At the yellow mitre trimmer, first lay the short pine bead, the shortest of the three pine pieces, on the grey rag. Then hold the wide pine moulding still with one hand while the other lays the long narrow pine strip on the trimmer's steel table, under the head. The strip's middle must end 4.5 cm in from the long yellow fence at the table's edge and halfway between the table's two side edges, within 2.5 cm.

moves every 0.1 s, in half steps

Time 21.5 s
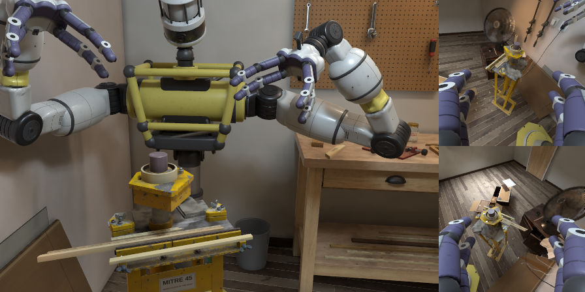C516 R405516495549565442429491430202t529383735i529616735m471616735r471384735e334573568 L538546543439553442425483564202t529617735i529383734m471383734r471617734e662593606

hold
hold
R503502497497498503500
R510504493494492505500e490500504
R516508488492488510500e484498506
R519512483489482512500e480494507
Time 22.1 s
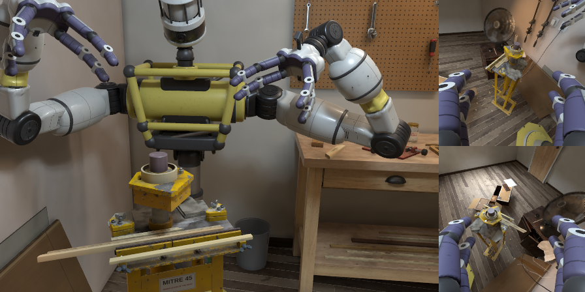C516 R407518493549565442434484427202t529383735i529616735m471616735r471384735e333573569 L538546543439553442425483564202t529617735i529383734m471383734r471617734e662593606

R524516479484478515500e474498510
R527522476482474516500e468498512
R531526472479472519500e461496516
R531534469478468520500e454498520
R499496501500500500500
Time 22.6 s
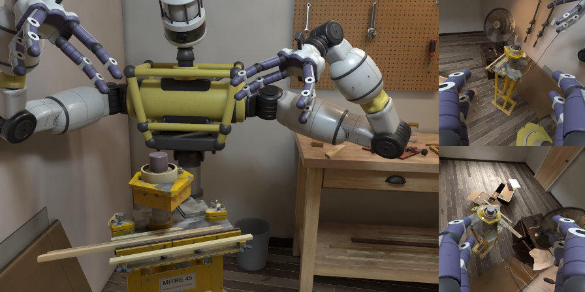C516 R412521490550565443447471420202t529383735i529617735m471617735r471384735e328571571 L538546543439553442425483564202t529617735i529383734m471383734r471617734e662593606

hold
hold
hold
R500500500
R504500496499498499500t500505500i500495500m500495500r500504500
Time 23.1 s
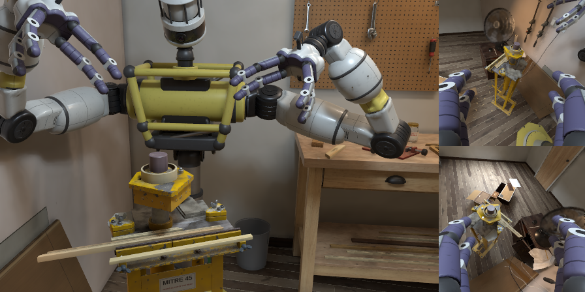C516 R412521489550566444448471420202t529384735i529616735m471616735r471384735e328571571 L538546543439553442425483564202t529617735i529383734m471383734r471617734e662593606

R531504472492490497500t500512500i500488500m500488500r500512500e488506505
R562506444482478495500t500511500i500489500m500489500r500511500e500514500
R499498501500500500500t500509500i500489500m500489500r500511500
R500498503t500506500i500489500m500489500r500511500
Rt500505500i500489500m500489500r500511500 L500502500
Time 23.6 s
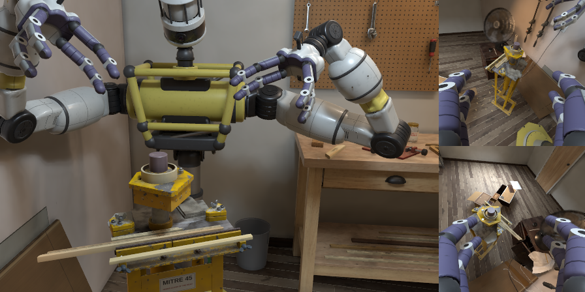C516 R414521488552564444449470419171t529400735i529597735m471597735r471403735e328571571 L538546543439553442425483564202t529617735i529383734m471383734r471617734e662593606

Rt500506500i500489500m500489500r500510500
Rt500507500i500489500m500489500r500511500
R499500501t500508500i500489500m500489500r500511500
R500500500t500508500i500489500m500489500r500511500
R500500500t500509500i500489500m500489500r500511500e510508496
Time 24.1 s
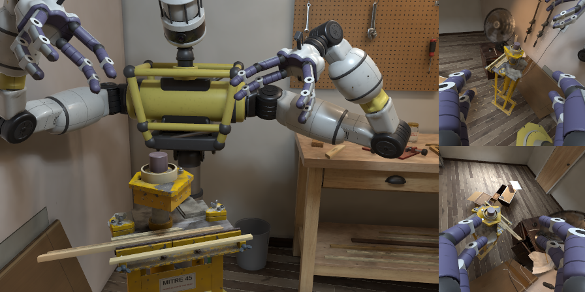C516 R414521488552564444449470419142t529412735i529579735m471579735r471420735e328571571 L538546543439553442425483564202t529617735i529383734m471383734r471617734e662593606

Rt500509500i500489500m500489500r500511500e532518488
Rt500509500i500489500m500489500r500511500e542520484
Rt500509500i500489500m500489500r500511500e540516485
Rt500509500i500488500m500488500r500512500
Rt500510500i500488500m500488500r500512500
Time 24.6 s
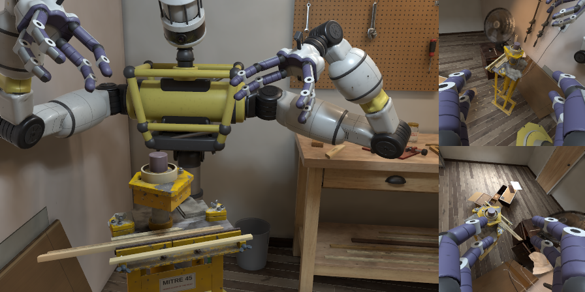C516 R414521488553564444450470419109t529427735i529562735m471562735r471438735e336575568 L538546543439553442425483564202t529617735i529383734m471383734r471617734e662593606

Rt500510500i500495500m500495500r500505500
Rt500511500i500496500m500496500r500505500
Rt500512500
Rt500502499i500493499m500493499r500507499
Rt500509498i500483497m500483497r500517497
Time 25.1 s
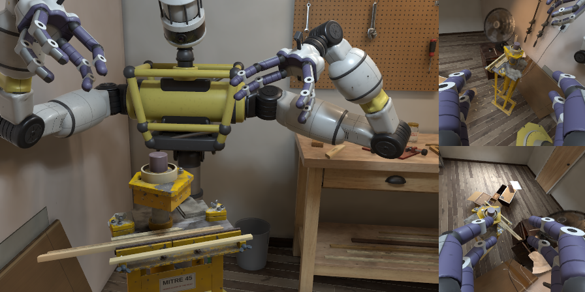C516 R414521488552564444449470419087t529441734i529553734m471553734r471447734e336575568 L538546543439553442425483564202t529617735i529383734m471383734r471617734e662593606

R507500496t500502500i500498500m500498500r500502500
R542498478497496500500t500503501i500506501m500506501r500494501e496482501
R579498456492488500500t500499501e489466502
R592502441486480499500e500482500
R587510435479472497500
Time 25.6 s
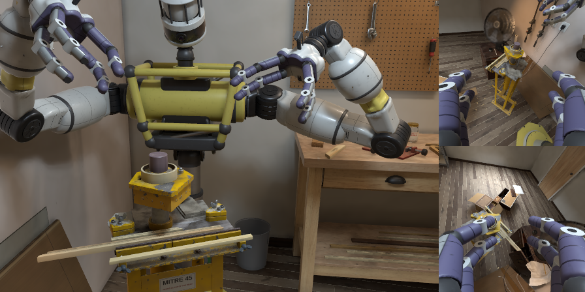C516 R430521479557562446458465416085t529445735i529555735m471555735r471445735e336569568 L538546543439553442425483564202t529617735i529383734m471383734r471617734e662593606

R572520433475470496500
R554526435473470494500
R537528445475470493500
R524528455475470493500
R510522467478476493500
